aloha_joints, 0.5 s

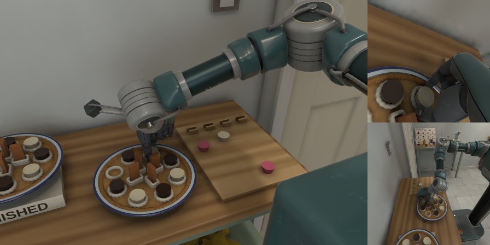R joints 97 7 -111 90 -119 87 -62, 573 64 51, 3 -2 -100, 87 -49 3, 17, tips 15 24 124, 15 67 126, 7 45 63, -10 43 56, -22 42 51. Torso joints 674. Base. Camera 0 232 528, 76 -33 -56, -40 -92 0
[1.701, 0.118, -1.941, 1.576, -2.068, 1.513, -1.083, 0.18, 0.015, 0.024, 0.124, 0.015, 0.067, 0.126, 0.007, 0.045, 0.063, -0.010, 0.043, 0.056, -0.022, 0.042, 0.051, 0.674, 0.000, 0.000, 0.000]

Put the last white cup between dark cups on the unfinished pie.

[1.700, 0.119, -1.941, 1.576, -2.068, 1.513, -1.083, 0.28, 0.015, 0.019, 0.124, 0.015, 0.076, 0.125, 0.007, 0.043, 0.070, -0.010, 0.041, 0.062, -0.022, 0.040, 0.056, 0.674, 0.000, 0.000, 0.000]
